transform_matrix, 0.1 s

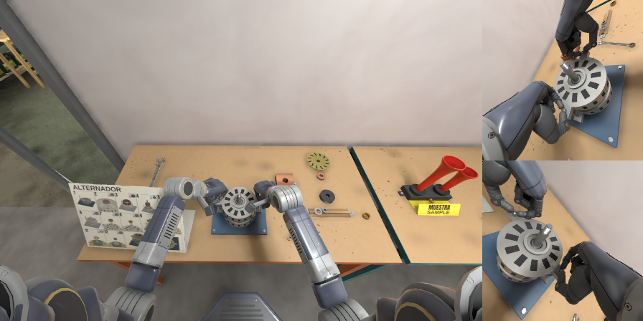R 478 -77 119, 0 0 -100, 94 34 0, 1, tips 18 35 106, 20 56 108, 7 44 65, -10 42 58, -22 41 52. L 480 91 119, 0 0 -100, -70 71 0, 0, tips 17 -35 106, 18 -56 108, 7 -45 66, -10 -42 58, -22 -41 53. Base. Head 0 50. Camera 111 0 811, 64 0 -77, 0 -100 0
right matrix: -0.337 0.942 0.000 0.478 0.942 0.337 -0.001 -0.077 -0.001 -0.001 -1.000 0.119; gripper: 0.001; thumb: 0.018 0.035 0.106; index: 0.020 0.056 0.108; middle: 0.007 0.044 0.065; ring: -0.010 0.042 0.058; little: -0.022 0.041 0.052
left matrix: -0.710 -0.704 0.001 0.480 -0.704 0.710 0.000 0.091 -0.001 -0.001 -1.000 0.119; gripper: 0.000; thumb: 0.017 -0.035 0.106; index: 0.018 -0.056 0.108; middle: 0.007 -0.045 0.066; ring: -0.010 -0.042 0.058; little: -0.022 -0.041 0.053
base: 0.000 0.000 0.000
head: 0.001 0.871

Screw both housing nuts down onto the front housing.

right matrix: -0.200 0.980 0.007 0.478 0.980 0.200 -0.001 -0.075 -0.003 0.007 -1.000 0.118; gripper: 0.000; thumb: 0.019 0.043 0.103; index: 0.021 0.047 0.103; middle: 0.007 0.044 0.064; little: -0.022 0.042 0.051
left matrix: -0.810 -0.586 0.001 0.478 -0.586 0.810 0.002 0.092 -0.001 0.001 -1.000 0.118; gripper: 0.001; thumb: 0.019 -0.043 0.102; index: 0.020 -0.047 0.103; middle: 0.007 -0.045 0.064; ring: -0.010 -0.042 0.057; little: -0.021 -0.041 0.052
